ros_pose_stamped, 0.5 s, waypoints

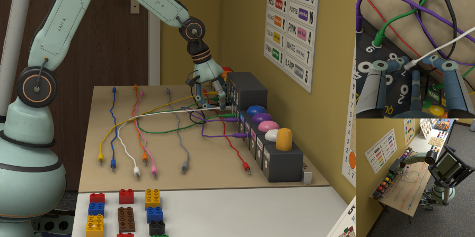R 513 -147 789, 33 -13 -93, 10 99 -10, 33, tips 0 -25 146, 23 13 147, -19 12 146. Base. Camera -372 -1710 1292, 41 86 -29, 90 -43 1
pose: {position: {x: 0.5132, y: -0.1469, z: 0.7891}, orientation: {x: 0.040, y: 0.983, z: -0.059, w: 0.171}}
gripper: {position: 0.0333}
thumb: {thumb_x: 0.0000, thumb_y: -0.0254, thumb_z: 0.1464}
index: {index_x: 0.0226, index_y: 0.0128, index_z: 0.1467}
middle: {middle_x: -0.0191, middle_y: 0.0122, middle_z: 0.1460}
base: {forward: 0.0000, left: 0.0000, turn_left: 0.000}

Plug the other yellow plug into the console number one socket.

pose: {position: {x: 0.4467, y: -0.1708, z: 0.8191}, orientation: {x: 0.164, y: 0.974, z: -0.031, w: 0.152}}
gripper: {position: 0.0316}
thumb: {thumb_x: 0.0000, thumb_y: -0.0234, thumb_z: 0.1464}
index: {index_x: 0.0212, index_y: 0.0120, index_z: 0.1463}
middle: {middle_x: -0.0201, middle_y: 0.0121, middle_z: 0.1462}
base: {forward: 0.0000, left: 0.0001, turn_left: 0.000}
